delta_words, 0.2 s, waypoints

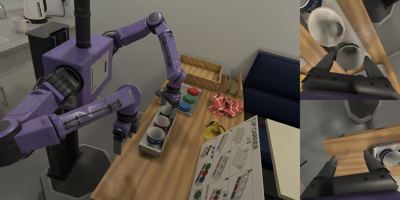R -8 576 522, 0 100 0, 34 0 94, 82. L 192 647 835, 0 100 0, -42 0 91, 87. Base. Camera 739, 9 58 81, 99 -15 0

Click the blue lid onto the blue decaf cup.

R right 0 L right 2 up 23 away 1 tipaway 0 close 3
